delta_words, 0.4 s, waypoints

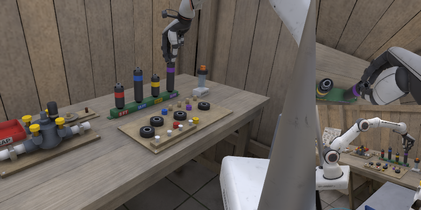R 63 238 1071, 1 100 0, -40 0 92, 16, tips 21 48 176, 34 83 178, 9 87 177, -14 61 80, -31 59 72. Base. Camera 1218, 0 41 91, 100 -1 0

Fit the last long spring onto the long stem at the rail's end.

R down 1 open 62t499449503i490559501m499476436r500499507l501499504 B500500500
